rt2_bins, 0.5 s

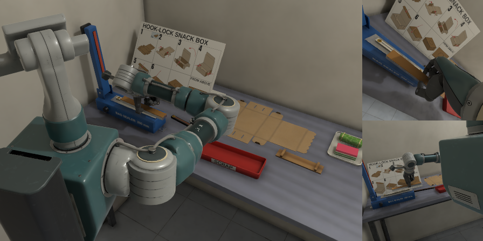R 555 37 104, -1 0 -100, 96 -27 -1, 10, tips 19 28 107, 17 64 108, 6 43 66, -9 40 59, -19 35 60. Camera -384 -351 860, 75 20 -63, 25 -97 -1

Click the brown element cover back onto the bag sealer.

0 169 168 121 130 130 134 255 128 128 128 128 128 128 128 128 128 128 128 128 128 128 128
